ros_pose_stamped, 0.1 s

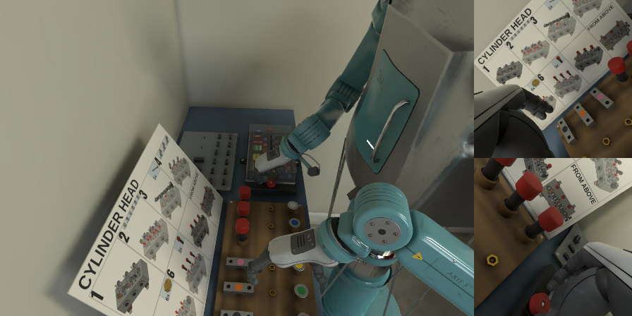R 334 -80 36, -4 -22 -97, 100 5 -5, 21, tips 13 20 125, 15 69 126, 6 44 74. L 306 274 147, -3 0 -100, -100 0 3, 96, tips 15 12 123, 21 -106 124, 4 -106 125. Base. Camera 374 547 647, 6 -76 -64, -100 -8 0
right_pose: {position: {x: 0.3338, y: -0.0801, z: 0.0362}, orientation: {x: 0.684, y: 0.721, z: -0.095, w: 0.062}}
right_gripper: {position: 0.0213}
right_thumb: {thumb_x: 0.0130, thumb_y: 0.0201, thumb_z: 0.1248}
right_index: {index_x: 0.0151, index_y: 0.0690, index_z: 0.1258}
right_middle: {middle_x: 0.0060, middle_y: 0.0438, middle_z: 0.0743}
left_pose: {position: {x: 0.3057, y: 0.2744, z: 0.1470}, orientation: {x: 0.707, y: -0.707, z: -0.010, w: 0.010}}
left_gripper: {position: 0.0960}
left_thumb: {thumb_x: 0.0151, thumb_y: 0.0120, thumb_z: 0.1231}
left_index: {index_x: 0.0212, index_y: -0.1057, index_z: 0.1242}
left_middle: {middle_x: 0.0041, middle_y: -0.1062, middle_z: 0.1253}
base: {forward: 0.0000, left: 0.0000, turn_left: 0.000}

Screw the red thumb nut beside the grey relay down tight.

right_pose: {position: {x: 0.3329, y: -0.0781, z: 0.0363}, orientation: {x: 0.626, y: 0.770, z: -0.084, w: 0.090}}
right_gripper: {position: 0.0031}
right_thumb: {thumb_x: 0.0180, thumb_y: 0.0361, thumb_z: 0.1218}
right_index: {index_x: 0.0148, index_y: 0.0680, index_z: 0.1257}
right_middle: {middle_x: 0.0058, middle_y: 0.0438, middle_z: 0.0738}
left_pose: {position: {x: 0.3062, y: 0.2744, z: 0.1468}, orientation: {x: 0.707, y: -0.707, z: -0.010, w: 0.010}}
base: {forward: 0.0000, left: 0.0001, turn_left: 0.000}
